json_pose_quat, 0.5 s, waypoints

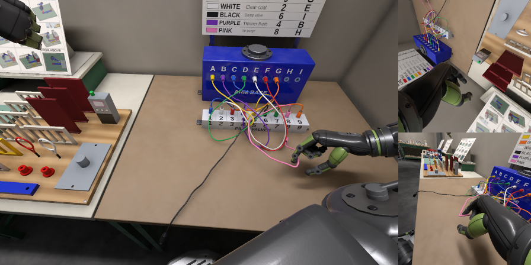R 193 -385 97, 2 54 -84, 93 31 21, 14, tips 15 26 124, 15 68 125, 7 43 74, -10 40 66, -21 39 59. L 663 137 333, 81 2 -59, 38 75 54, 14, tips 15 -26 124, 15 -68 126, 6 -43 74, -10 -40 66, -21 -39 60. Base. Head -26 49. Camera 91 -36 505, 59 -29 -75, -44 -90 0
{"right": {"position": [0.193, -0.385, 0.097], "rotation": [0.149, -0.538, -0.796, -0.235], "gripper": 0.014, "thumb": [0.015, 0.026, 0.124], "index": [0.015, 0.068, 0.125], "middle": [0.007, 0.043, 0.074], "ring": [-0.010, 0.040, 0.066], "little": [-0.021, 0.039, 0.059]}, "left": {"position": [0.663, 0.137, 0.333], "rotation": [0.420, 0.312, 0.836, 0.166], "gripper": 0.014, "thumb": [0.015, -0.026, 0.124], "index": [0.015, -0.068, 0.126], "middle": [0.006, -0.043, 0.074], "ring": [-0.010, -0.040, 0.066], "little": [-0.021, -0.039, 0.060]}, "base": [0.000, 0.000, 0.000], "head": [-0.452, 0.851]}

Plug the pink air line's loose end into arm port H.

{"right": {"position": [0.239, -0.408, 0.104], "rotation": [-0.069, -0.460, -0.880, -0.096], "gripper": 0.015, "thumb": [0.015, 0.026, 0.125], "middle": [0.007, 0.044, 0.074]}, "left": {"thumb": [0.016, -0.025, 0.124], "index": [0.015, -0.068, 0.125]}, "head": [-0.450, 0.851]}
